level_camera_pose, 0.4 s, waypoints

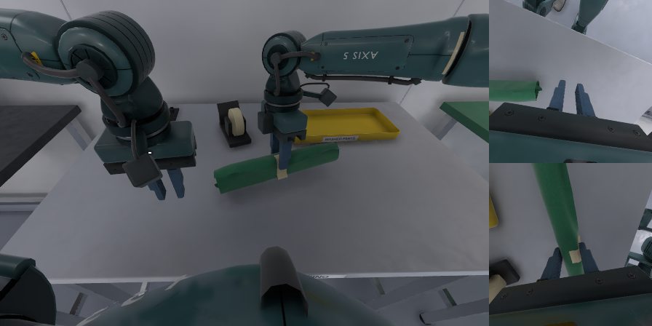R 79 307 318, 6 99 -15, 29 -16 -94, 32. L -125 268 200, -1 100 -1, -99 -1 -14, 20. Base. Head 8 45. Camera 390, 0 71 70, 100 0 0
R520577330506599485529484406032 L469567300499600499401499486020 B500500500 E500500

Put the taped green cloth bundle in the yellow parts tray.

R546574356501600508520508402000
